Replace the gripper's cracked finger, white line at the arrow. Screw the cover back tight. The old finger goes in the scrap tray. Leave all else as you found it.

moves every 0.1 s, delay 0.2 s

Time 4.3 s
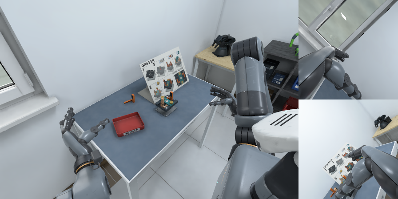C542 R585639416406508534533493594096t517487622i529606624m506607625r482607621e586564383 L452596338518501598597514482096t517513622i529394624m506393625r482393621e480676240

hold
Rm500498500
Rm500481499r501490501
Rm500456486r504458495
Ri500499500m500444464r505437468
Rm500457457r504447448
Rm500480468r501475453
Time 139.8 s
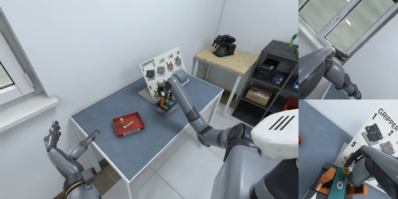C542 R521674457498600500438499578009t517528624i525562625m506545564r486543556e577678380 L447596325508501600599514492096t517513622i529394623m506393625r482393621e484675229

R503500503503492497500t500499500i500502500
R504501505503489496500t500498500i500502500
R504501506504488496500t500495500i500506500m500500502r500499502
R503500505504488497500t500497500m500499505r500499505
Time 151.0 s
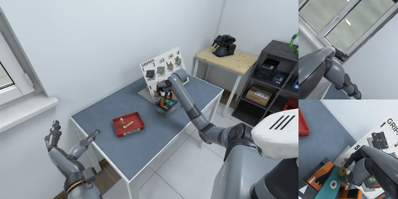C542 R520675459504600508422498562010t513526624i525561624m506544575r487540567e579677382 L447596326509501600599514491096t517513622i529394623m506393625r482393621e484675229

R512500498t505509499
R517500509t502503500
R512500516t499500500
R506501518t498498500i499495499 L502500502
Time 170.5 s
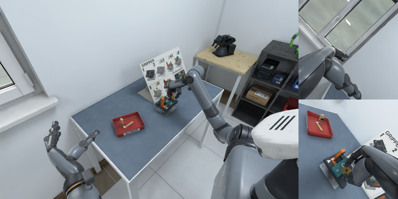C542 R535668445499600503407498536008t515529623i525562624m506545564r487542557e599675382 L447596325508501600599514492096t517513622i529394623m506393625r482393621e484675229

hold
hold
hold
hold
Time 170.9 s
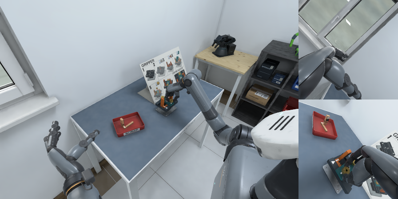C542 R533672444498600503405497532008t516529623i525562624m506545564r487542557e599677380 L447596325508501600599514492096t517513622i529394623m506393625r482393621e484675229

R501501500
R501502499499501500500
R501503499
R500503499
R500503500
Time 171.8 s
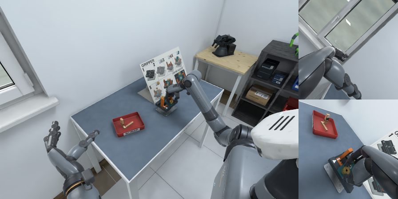C542 R534674444498600502406497533008t516529623i525562624m506545564r487542557e600678379 L447596325508501600599514492096t517513622i529394623m506393625r482393621e484675229

Rt505515496r500501499
hold
hold
R499500501500504500500
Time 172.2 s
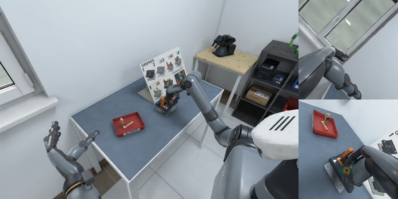C542 R534675444498600502406497533008t516529623i525562624m506545564r486542556e600678379 L447596325508501600599514492096t517513622i529394623m506393625r482393621e484675229

R499499501501510500500
R500499500502518500500
R500499500503524501500
R500499499504527501500
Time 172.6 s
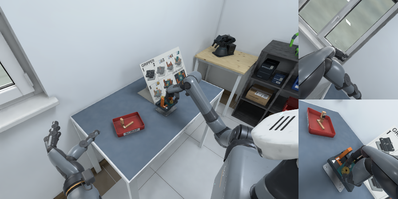C542 R534674444498600503410497543009t517528624i525562624m506545564r486543556e600679378 L447596325508501600599514492096t517513622i529394623m506393625r482393621e484675229

R500500499504528501500
R499500499504528500500
R499500499504526500500
R499500500504520500500
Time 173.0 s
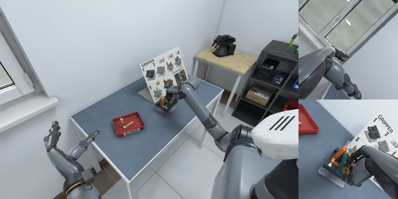C542 R534674444500600508434494575009t517528624i525562624m506545564r486543556e600682373 L447596325508501600599514492096t517513622i529394623m506393625r482393621e484675229

R499499500502514499500
R499500500501507499500t503516495
R499500501501503500500
hold
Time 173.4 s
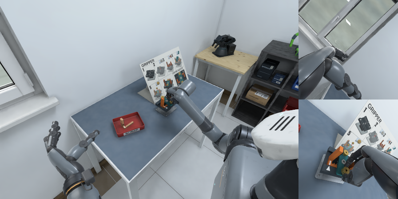C542 R534674444504599511455492589009t517528624i525562624m506545564r486543556e597684372 L447596325508501600599514492096t517513622i529394623m506393625r482393621e484675229

hold
R500500500501500500500t502512497i499490497
R500500500503500499500t501504499i500497499
R500500501503500498500t500499500i500501500
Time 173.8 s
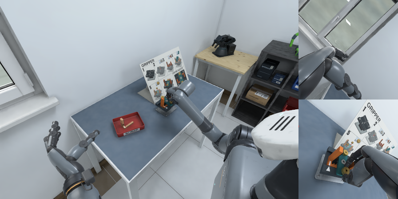C542 R534674444504599512457491590009t516528623i525562624m506545564r486543556e597684372 L447596325508501600599514492096t517513622i529394623m506393625r482393621e484675229

R501500501502500497500t500499500i500501500
R503500502504500495500t500498500i500502500
R505501503506501492500t500498500i500502500
R505501502506501491500t500496500i500504500
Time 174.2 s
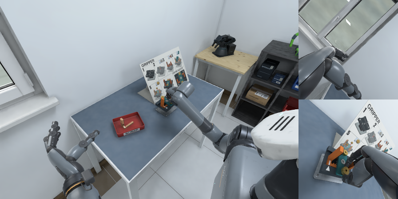C542 R535674444508598516456489589012t516526623i525564625m506545564r486543556e598684372 L447596325508501600599514492096t517513622i529394623m506393625r482393621e484675229

R505501501505501492500i500504500m500499504r500499503
R503500501503500495500t501498500i501504500m500499507r500499505
Rm500499507r500500506
R500500500m500500506r500499505
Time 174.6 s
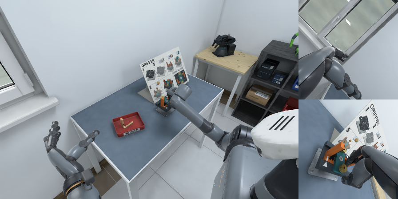C542 R537675445520595524456487589017t516523623i525568625m506544566r487542557e601682373 L447596325508501600599514492096t517513622i529394623m506393625r482393621e484675229

Rm500500504r500499505
Rt500503500i500498500m500501503r500498505
Rt500505500i500496500
Rm500500501
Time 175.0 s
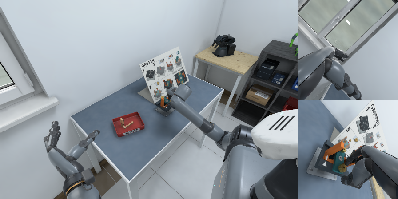C542 R537675445520595524456487589018t517522623i526570625m506543573r487541564e601682373 L447596325508501600599514492096t517513622i529394623m506393625r482393621e484675229

Rt500504500i500496500
Rt500503500i500496500
Rt500503500
Rt500501500
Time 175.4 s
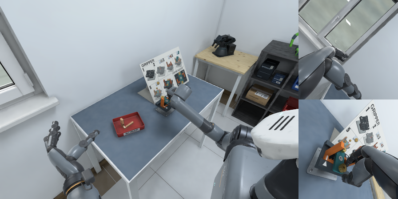C542 R537675445520595524456487589010t517528623i525565625m506544575r487540567e601682373 L447596325508501600599514492096t517513622i529394623m506393625r482393621e484675229

Rt501506498i500494498m500500498r500500498
Rt500499500i500500501m500500501r500501500
Rt500505499i499495499m500500499r500500499
Rt500509498i499491497m500500497r500500497
Rt501514496i499486494r500500497
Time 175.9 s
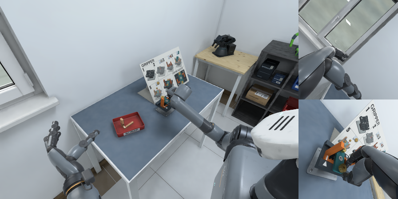C542 R537675445520595524456487589003t517532622i525560624m506544574r487540566e601682373 L447596325508501600599514492096t517513622i529394623m506393625r482393621e484675229

R501500500t500496501i501504501m500500502r500500501
Rt500491503i501507502r500500503
Rt500489503
Rt500495501
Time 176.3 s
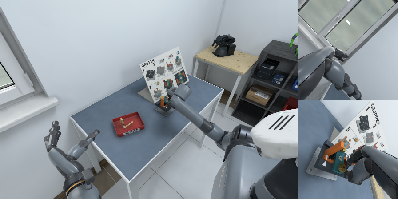C542 R538675446520595524456487589000t517539621i524557623m506544572r487540564e601682373 L447596325508501600599514492096t517513622i529394623m506393625r482393621e484675229

R500500501t500499500i500499500
R493500503t500502500i500499500
R485499503
R481500497t500501500
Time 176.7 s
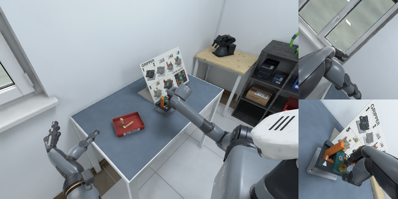C542 R537675446520595524456487589008t517529624i525564625m506544575r487540567e601682373 L447596325508501600599514492096t517513622i529394623m506393625r482393621e484675229

R480500490t503504499
R487500486t506509499
R498500486t508513498 L497501499
R512500492t505511498
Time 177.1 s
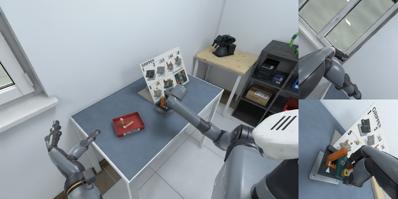C542 R532675444521595524456487589016t511521625i525563625m506544575r487540567e597682375 L448596325509501600599515491096t517513622i529394623m506393625r482393621e484675229

R522500501t501502500
R520500509t499498501 L502499501
R515500515t498497501i500494499
R502500514i499491498 L502499502
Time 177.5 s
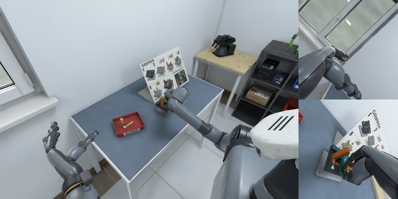C542 R534675441520595525455487588005t519534623i525567626m506544575r487540567e600683372 L446596324508501600599514492096t517513622i529394623m506393625r482393621e484675228

R488500508i499493499
R479500499i500499500
R477500490i500501500 L499501498
R486500485t505506499
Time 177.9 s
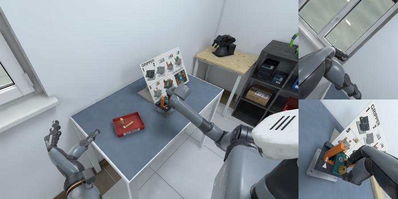C542 R536675446520595524456487589007t516529624i525561625m506544575r487540567e599682374 L447596325508501600599515492096t517513622i529394623m506393625r482393621e484675229

R497500485t507511498 L497501498
R511500493t505510498
R521500501t501503499
R520500509t499499500 L502499501
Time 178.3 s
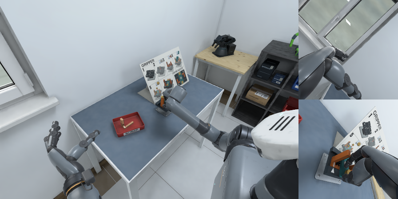C542 R531675441520595524455487589007t517529624i525562625m506544575r487540567e597683374 L447596325508501600599514492096t517513622i529394623m506393625r482393621e484675229

R515501515
R502501513i499492498 L503499502
R488500508t500506499i499490497m500500498r500500499
R480499499t501512497i499488496m500500497r500500497
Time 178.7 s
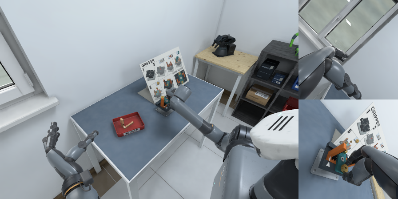C542 R537675444520595524455487588007t517531623i525566626m506544575r487540567e601683372 L446596325508501600599514492096t517513622i529394623m506393625r482393621e484675228

R478499490t503517495i499487495 L498501499
R485499486t505503500i500506502m500500501r500500501
R492499483t510504500i501507502 L496501497
R503499487t511505500i500506502m500500502
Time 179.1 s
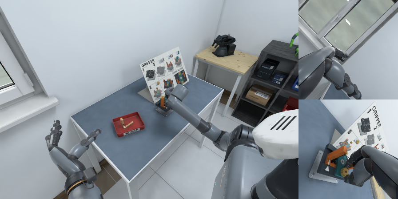C542 R534675445521595524456487589006t509527623i524557623m506544573r487540564e597682374 L448596326509501600599515491096t517513622i529394623m506393625r482393621e484675229

R516499498i500502501
R518500510t500501500i500499500
R514501517t499499500e508496503 L503499504
R510501513t498499500i499493498 L503500504
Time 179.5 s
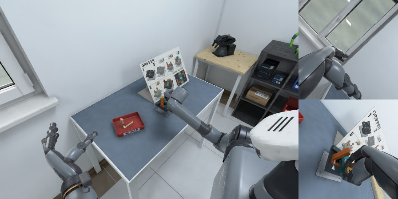C542 R533674440520595525455487588007t519531623i525566626m506544575r487540566e599683372 L446596324508501600599514492096t517513622i529394623m506393625r482393621e484675228

R505500505i500495499
Ri500499500
R499499499 L499500499
R497500500i500501500 L499499499
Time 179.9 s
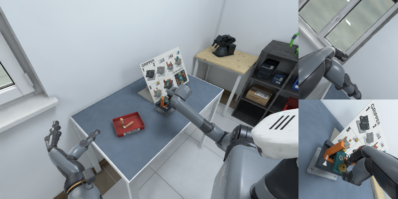C542 R538675445520595524455487589005t517531623i525561625m506544575r487540566e601682373 L447596325508501600599514492096t517513622i529394623m506393625r482393621e484675229

R491500502
R486499503 L500500499
R482500498
R480500490
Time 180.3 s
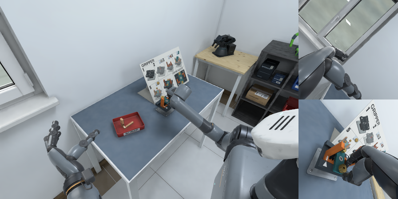C542 R536675446520595524456487589006t517530623i525562625m506544575r487540566e600682373 L447596325508501600599514492096t517513622i529394623m506393625r482393621e484675229

R486500485t506508499
R497500486t508512499 L497501499
R512500493t505510498
R522500501t500502500
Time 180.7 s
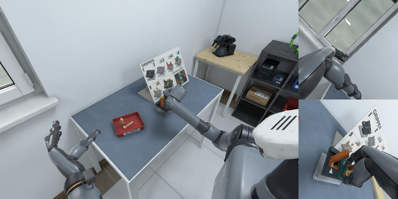C542 R531675442521595524455487589011t515525624i525562625m506544575r487540566e597682374 L447596325509501600599514491096t517513622i529394623m506393625r482393621e484675229

R520500509t498498500 L503499501
R515501515
R502501513i499491498 L502499502
R488500508i500493498
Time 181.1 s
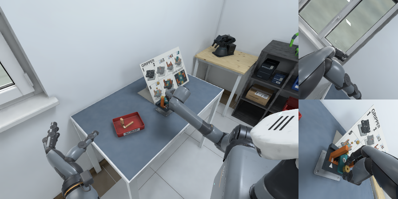C542 R535674442520595525455487588008t518532623i526569626m506544575r487540566e600683372 L446596324508501600599514492096t517513622i529394623m506393625r482393621e484675228

R480499499i500499500
R478499490 L498501498
R486500485t505507500i500502501
R497500486t507511499
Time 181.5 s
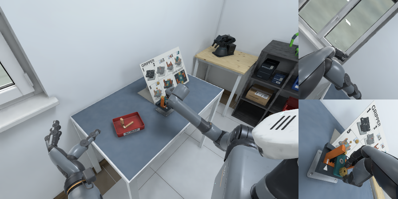C542 R534675446521595524456487589011t512525624i525560624m506544575r487540566e598682374 L447596326509501600599515491096t517513622i529394623m506393625r482393621e484675229

R511500492t505510499 L499500500
R521500501t501502500
R520500509t499499500e515498498 L502499501
R515501515
